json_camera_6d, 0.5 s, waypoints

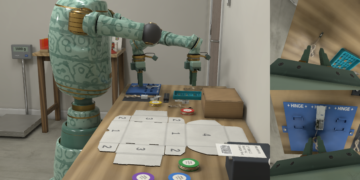R 28 -34 1814, 6 97 23, 15 22 -96, 17. L 303 -37 1806, 0 97 23, 14 23 -96, 30. Base. Camera 1252, 0 -97 -24
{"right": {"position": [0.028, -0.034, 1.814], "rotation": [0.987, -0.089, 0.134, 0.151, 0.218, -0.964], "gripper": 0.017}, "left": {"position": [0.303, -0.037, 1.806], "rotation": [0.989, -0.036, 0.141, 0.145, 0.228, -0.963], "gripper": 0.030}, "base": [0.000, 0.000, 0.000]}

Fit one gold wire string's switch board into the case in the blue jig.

{"right": {"position": [0.029, -0.025, 1.817], "rotation": [0.987, -0.071, 0.142, 0.155, 0.228, -0.961], "gripper": 0.000}, "left": {"position": [0.304, -0.036, 1.806], "rotation": [0.989, -0.035, 0.141, 0.145, 0.227, -0.963], "gripper": 0.030}, "base": [0.000, 0.000, 0.000]}
